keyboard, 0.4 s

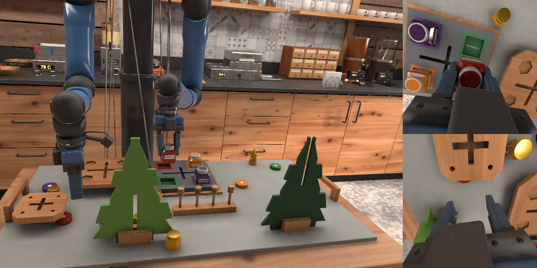R -298 433 711, 2 100 1, -36 0 93, 58. L -80 413 944, 6 97 -25, -95 -2 -30, 45. Base. Camera 541, 3 34 94, 100 -8 0

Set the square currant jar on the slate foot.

R> a12 r1 s11 e7 j1 L> a17 f31 w63 i1 e4 l1 x10
